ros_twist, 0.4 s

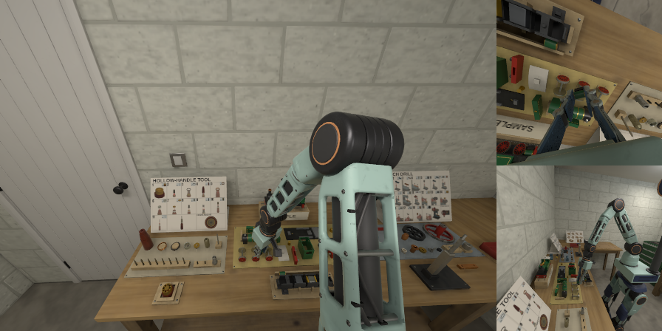R 463 63 93, 20 9 -98, -56 83 -4, 23. Base. Camera 10 131 759, 88 -3 -48, -3 -100 0

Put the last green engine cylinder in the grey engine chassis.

twist: {linear: {x: 0.000, y: 0.000, z: 0.000}, angular: {x: 0.00, y: 0.00, z: 0.00}}
gripper: {position: 0.013}
cmd_vel: {linear: {x: -0.048, y: -0.135}, angular: {z: 0.008}}
